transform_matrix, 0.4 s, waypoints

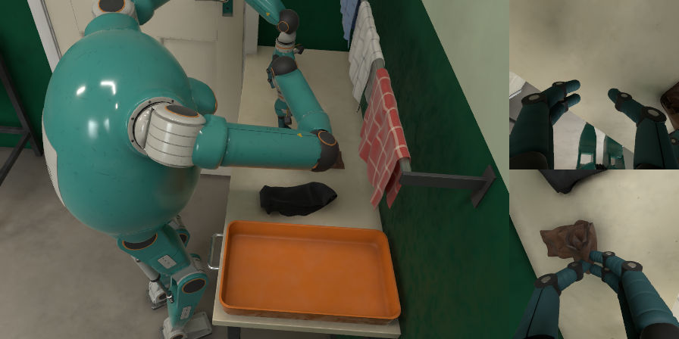R 445 -35 876, 20 -11 -97, -84 50 -23, 0, tips 0 -12 144, 12 1 145, -12 0 145. L 512 181 890, 1 -1 -100, 19 -98 1, 40, tips 0 29 146, 12 -28 146, -12 -28 147. Base. Camera -131 -856 1760, 33 61 -72, 90 -44 4
right matrix: -0.512 -0.835 0.200 0.445 -0.859 0.500 -0.112 -0.035 -0.006 -0.229 -0.973 0.876; gripper: 0.000; thumb: 0.000 -0.012 0.144; index: 0.012 0.001 0.145; middle: -0.012 0.000 0.145
left matrix: 0.981 0.195 0.008 0.512 0.195 -0.981 -0.011 0.181 0.005 0.012 -1.000 0.890; gripper: 0.040; thumb: 0.000 0.029 0.146; index: 0.012 -0.028 0.146; middle: -0.012 -0.028 0.147
base: 0.000 0.000 0.000

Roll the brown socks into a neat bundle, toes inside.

right matrix: -0.512 -0.835 0.200 0.484 -0.859 0.500 -0.112 -0.058 -0.007 -0.229 -0.973 0.881; thumb: 0.000 0.007 0.135; index: 0.012 -0.013 0.137; middle: -0.012 -0.015 0.137
left gripper: 0.041; thumb: 0.000 0.030 0.146
